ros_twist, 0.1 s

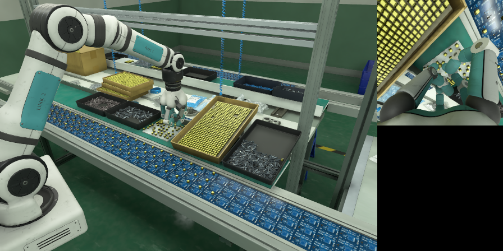R 614 121 51, 0 0 -100, -19 98 0, 28, tips 0 27 100, 26 -9 109, 7 10 147, -16 21 108, -11 -4 147. Base. Camera 77 -656 565, 54 69 -49, 78 -62 -2

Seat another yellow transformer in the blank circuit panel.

twist: {linear: {x: -0.043, y: -0.020, z: 0.049}, angular: {x: -0.01, y: 0.01, z: -0.44}}
gripper: {position: 0.028}
thumb: {thumb_x: 0.000, thumb_y: 0.002, thumb_z: -0.011}
index: {index_x: 0.000, index_y: 0.000, index_z: 0.000}
middle: {middle_x: 0.000, middle_y: 0.000, middle_z: 0.000}
ring: {ring_x: 0.000, ring_y: 0.000, ring_z: 0.000}
little: {little_x: 0.000, little_y: 0.000, little_z: 0.000}
cmd_vel: {linear: {x: 0.000, y: 0.000}, angular: {z: 0.00}}
